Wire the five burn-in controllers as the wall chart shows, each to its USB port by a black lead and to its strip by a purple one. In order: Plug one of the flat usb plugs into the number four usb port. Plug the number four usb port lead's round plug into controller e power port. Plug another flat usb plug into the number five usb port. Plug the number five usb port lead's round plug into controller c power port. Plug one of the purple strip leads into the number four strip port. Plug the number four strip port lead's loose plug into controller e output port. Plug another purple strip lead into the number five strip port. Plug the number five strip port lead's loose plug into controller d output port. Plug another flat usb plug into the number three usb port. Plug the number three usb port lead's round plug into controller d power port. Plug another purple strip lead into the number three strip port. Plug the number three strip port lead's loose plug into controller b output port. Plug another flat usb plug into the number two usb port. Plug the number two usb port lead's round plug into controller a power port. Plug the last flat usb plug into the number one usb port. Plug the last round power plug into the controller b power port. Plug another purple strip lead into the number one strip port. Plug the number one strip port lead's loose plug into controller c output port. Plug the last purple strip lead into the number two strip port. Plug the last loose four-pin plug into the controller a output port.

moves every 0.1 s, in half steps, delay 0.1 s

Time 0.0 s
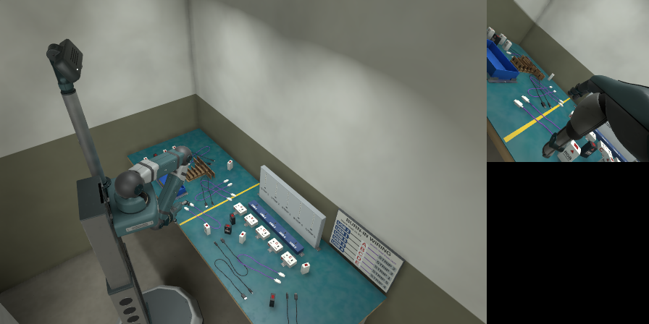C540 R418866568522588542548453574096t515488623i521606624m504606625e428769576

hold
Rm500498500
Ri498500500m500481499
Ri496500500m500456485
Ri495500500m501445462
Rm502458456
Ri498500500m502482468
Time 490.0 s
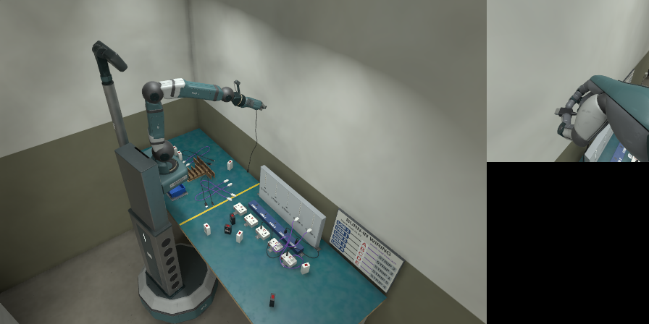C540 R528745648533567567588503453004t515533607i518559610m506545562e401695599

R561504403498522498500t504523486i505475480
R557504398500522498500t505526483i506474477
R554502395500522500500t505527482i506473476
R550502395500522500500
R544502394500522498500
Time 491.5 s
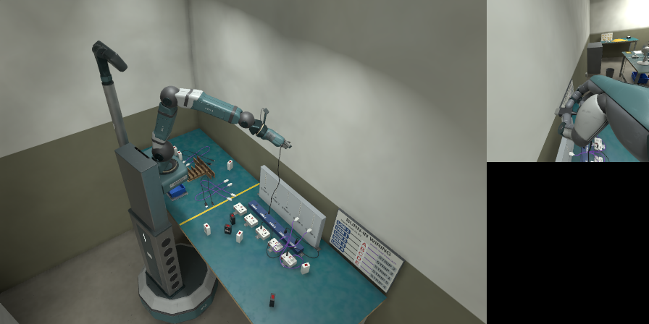C540 R556747567564566539550502413004t515533607i519559610m506545562e422698593

R497502386500520500500
R493502385498520500500
R489502385498520500500
R484502386498520500500
R480504387500520500500
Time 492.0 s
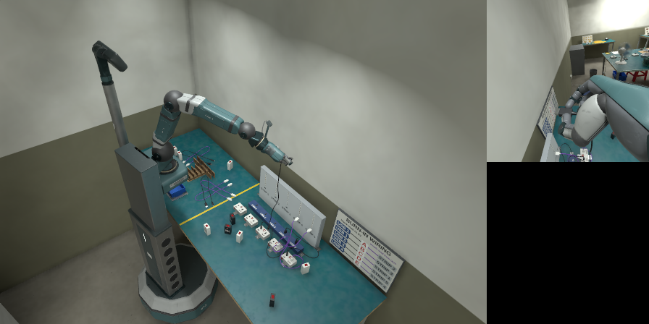C540 R554748538569567527534502406004t515533607i519559610m506545562e426700586

R476504389500518500500
R472502390498518500500
R467502391498518500500
R465500393500518500500t505525483i506474477
R461502394500518500500
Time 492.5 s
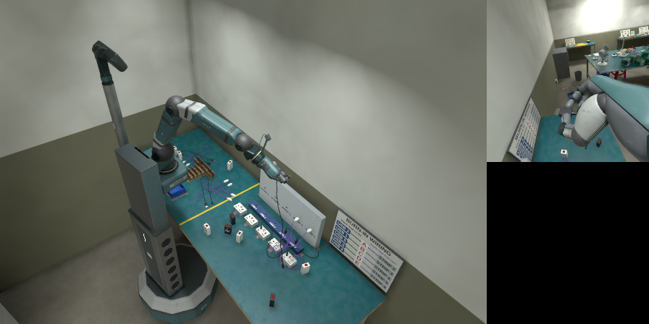C540 R547749510573567515519502402004t515533607i519559610m506545562e429702579

R456502395500518500500t506526482i507473476
R454502395498518500500t505525483i506474477
R452502399498518500500
R451504405500518500500t505527482i506473476
R455506418500516500500
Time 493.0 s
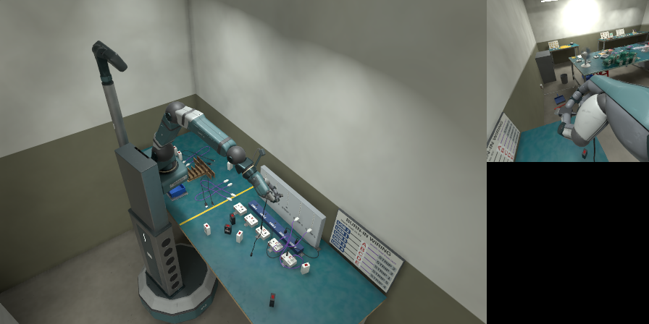C540 R536749484574567504503502400004t516533607i519559610m506545562e429705570

R460512435500512500500t505524485i506475479
R473516457498508500500t504520488i504478483m500501498
R484522477t504516491i504481486
R491526490t503512494i503484489
R497528495m500500501
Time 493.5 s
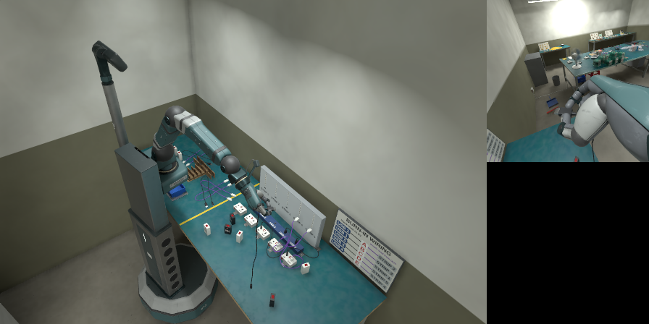C540 R530754474574567499497502400005t517533607i518559610m506546561e429707566

R498536500
R500546502
R501560506
R504576511
R507590517500498500500
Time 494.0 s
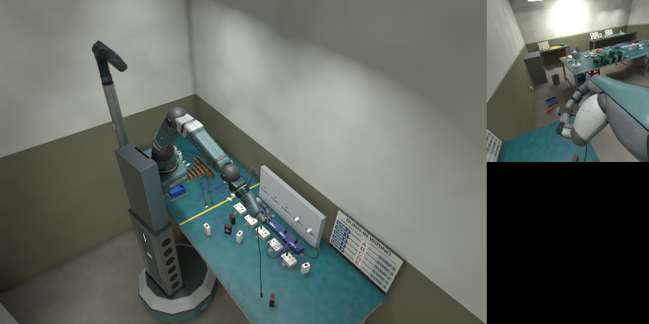C540 R530768475575567499497502400005t517533607i518559609m506546562e431708565

R510594524500496502500
R516586537497490504500
R524572553493486507500
R529554568488480510500
R536540579486474512500
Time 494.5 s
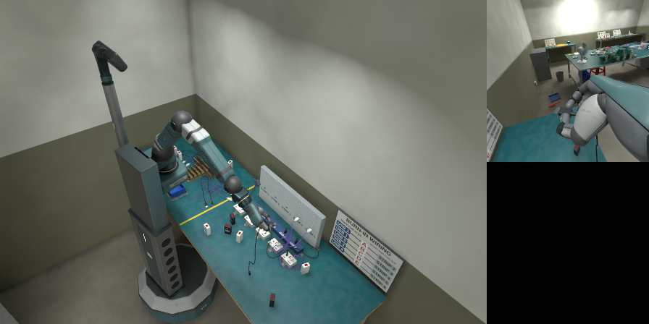C540 R535789486571570504508497400005t517533607i518559609m506546562e437711564

R539532585486472514500
R538528587484470514500
R536526591484470514500t501513493m500499501
R533524593484470514500
R531524592484470512500
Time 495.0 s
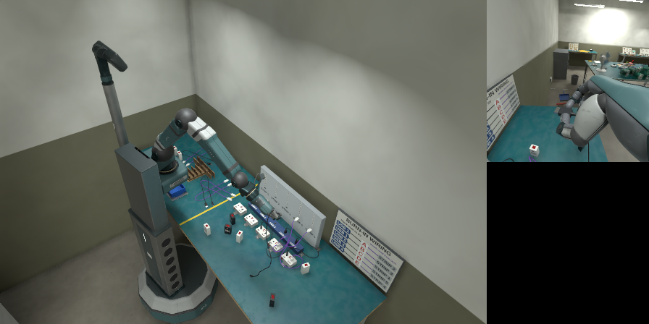C540 R544797508560579510535485407005t517533607i518559609m506545563e440711570

R529526592482470511500t501515492i503483488
R525526593482470511500
R521528595482470511500
R519526594482470511500
R517526592482470509500t502513493i502485489
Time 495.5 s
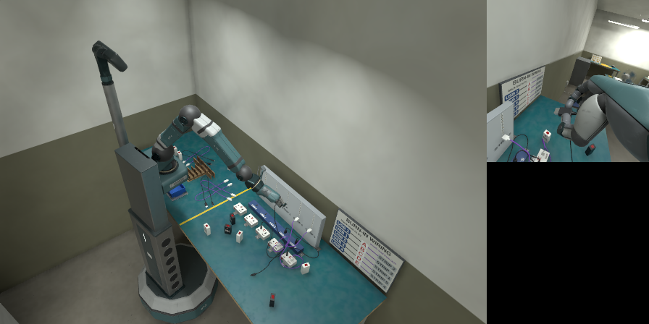C540 R549804529550586511558477422004t516533607i520559609m506545563e443711575

R513526591482470509500
R509528591480470509500
R507528590481470507500
R506528586481470507500
R502532575479472507500
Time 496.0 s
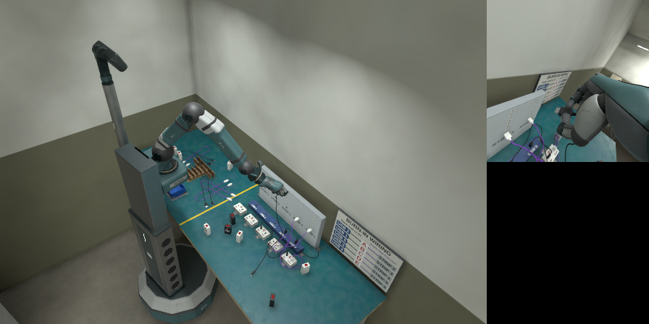C540 R551812554539592506580470448004t516533607i518559609m506545563e447711583

R501534565479472507500
R499540553476474508500
R499542542476474508500
R500544538475474506500
R498542536475474506500
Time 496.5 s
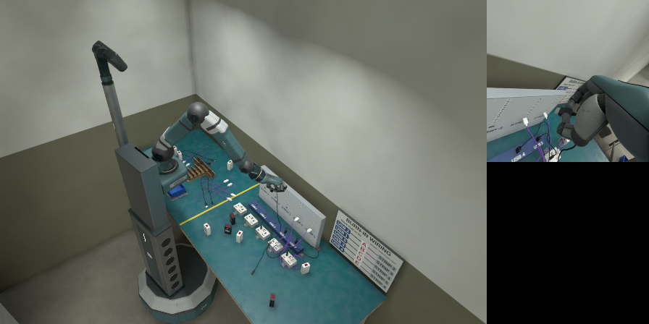C540 R551822566533594494591467476004t517533607i518559609m506545563e452714586

R498544536475474506500
R496544536475476504500
R496546536475474504500
R496544534475474504500
R496544534475474504500
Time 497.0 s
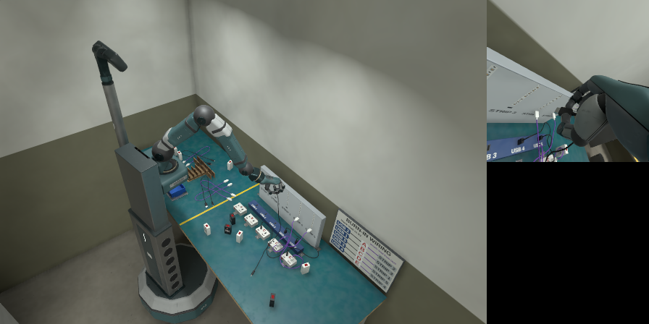C540 R550834575531593479595469505004t517533607i518559609m506545563e459719589

R495542532477476504500
R496526522485484504500
hold
hold
hold
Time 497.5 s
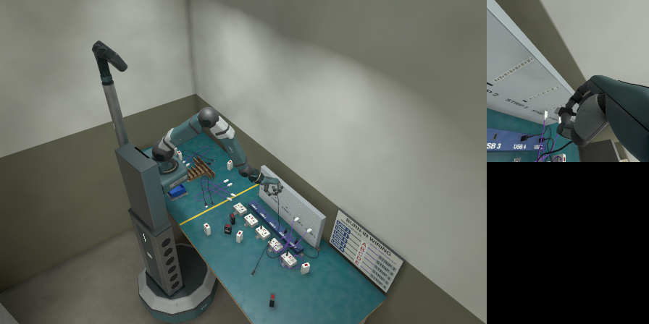C540 R549840579532591472594473519004t517533607i518559609m506545563e462722590

R498520512490490500500
R497542520477480502500
R497560518473476504500
R501570508471478503500
R503582496471478503500
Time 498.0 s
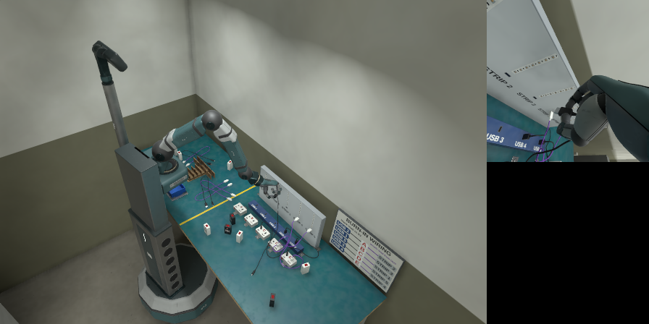C540 R549851581535585461590480538004t517533607i518559609m506545563e468730591

R508588489469480501500
R511590484471482501500t501515492i504483488
R511586484475484502500t501517490i504481486
R510578487479488503500t502520488i505479484
R510570491486490502500t503523486i506477482
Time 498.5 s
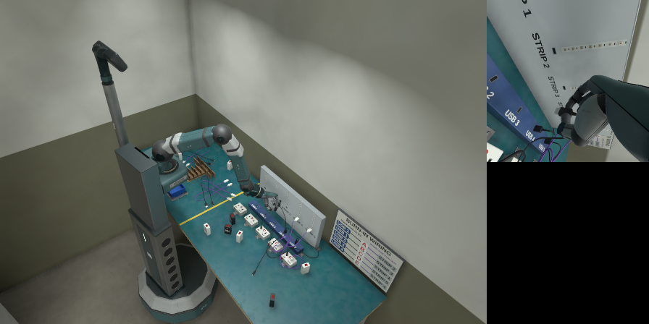C540 R552873577540575447584493554004t516533607i519559609m506545563e479750590

R507560497490494500500t504525484i506475479
R502554500494496501500t505527482i507473477
R500546502t504526483i506474478
R500538502498498500500t504522486i506476481m500501499
R500526502t503518489i504480485m500501498
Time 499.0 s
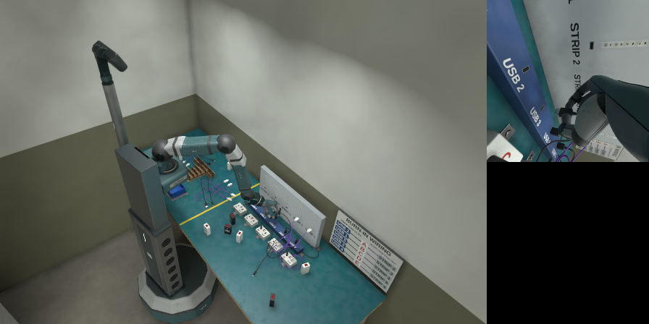C540 R553887576542572445582497558004t515533607i518559609m506545563e482763589

R500516502t502514492i503483488
R500508502t502513493i503484489
Rm500499501
hold
hold
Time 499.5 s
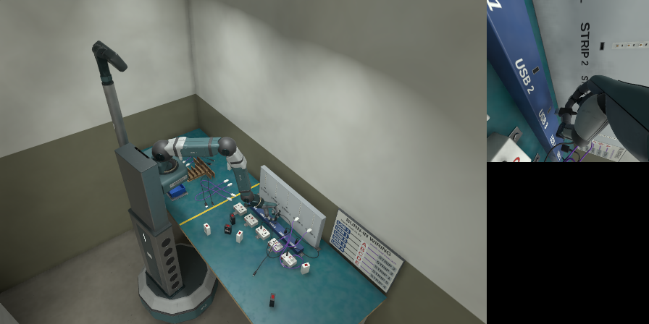C540 R553889577542572445581497558004t515533607i519559610m506545562e483765589

R500504498500500498500
R500508498503502496500
R502512500505504497500
R502514500505504497500
R500512500503502496500
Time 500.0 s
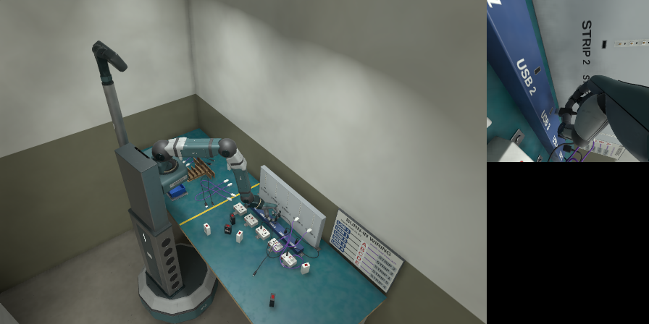C540 R553891576542573446582494556004t515533607i519559610m506545562e483768589

R500508500502502498500
R500506500
R498508500
R498508500
R498510500t503514492i503483488
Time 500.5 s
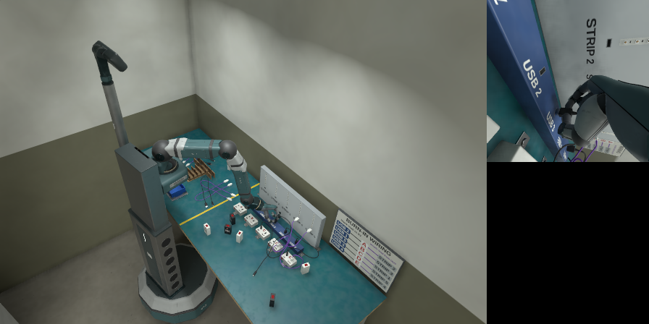C540 R553893576543573446583492555004t515533607i519559610m506545562e483770589

R498510500t504517490i504481486
R498510500t504519489i504478484
R498510500t505522487i505476482
Rt505524485i506474479
Rt506526482i506473476
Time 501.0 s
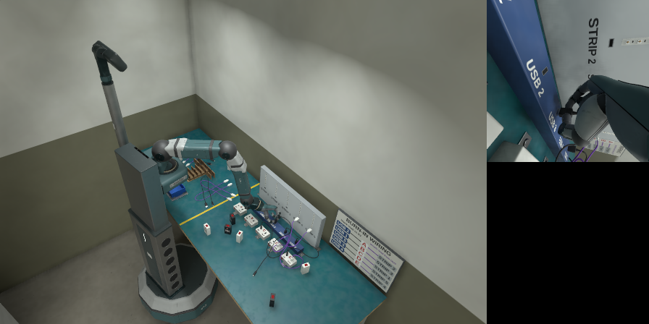C540 R553893576543573446583492555004t515533606i518559609m506545562e483770589

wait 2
R498510500
R496512499
R496516499
R496518497
R496520497
R496518497
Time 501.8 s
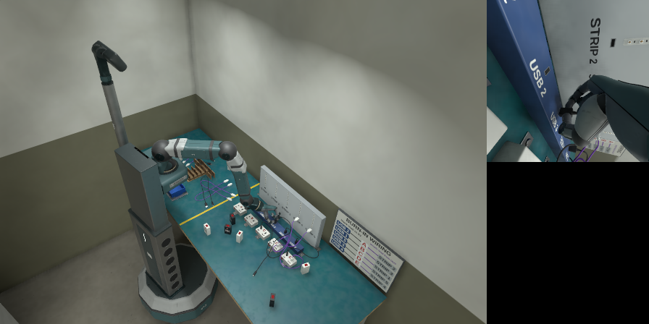C540 R553895576543573446583492555004t515534606i519560610m506545562e484772589

R496520499
R496522499500500502500
Rt507526482i506472478
hold
R496514497
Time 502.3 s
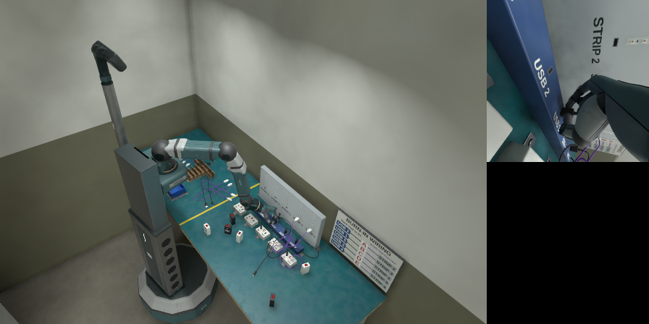C540 R553895576543572446583492555003t514534606i518560610m506545562e484772589

R496510497
R496508497
R496504497
hold
hold
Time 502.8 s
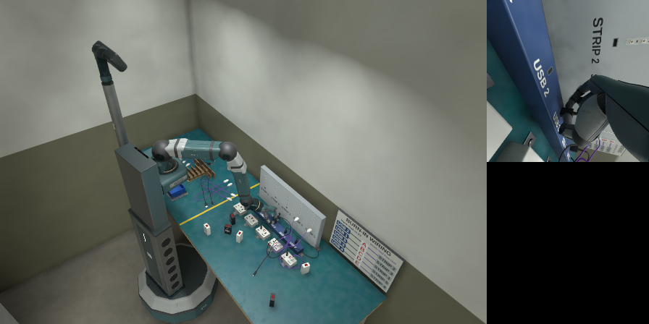C540 R553895576543573446583492555004t514534606i518560610m506545562e484772589

Rt505521487i504477484
Rt502508497i501491496
Rt500499500i500501500
Rt500496500i500503500
Rt500494500i500505500
Rt501488500i499512498m500499505
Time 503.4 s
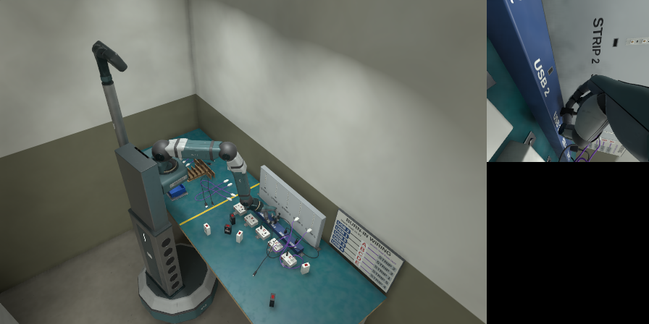C540 R553896576542573446583493555007t514532606i518562610m506545562e484772589

R500500500t502493500i498511497m500498507
Ri499506498m500498508
Rt502500500i500500499m500500506
Ri500498500m500501505
hold
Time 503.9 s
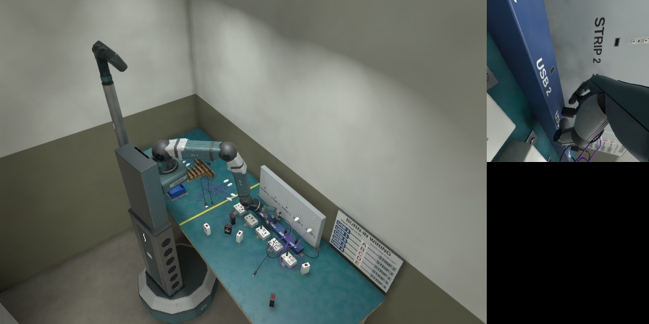C540 R553896576542573446583493555019t516523606i517572607m506543571e484772589

R497492506m500500503
R492486511500498500500
R487480516
R487476518500498500500
R487478516500498500500
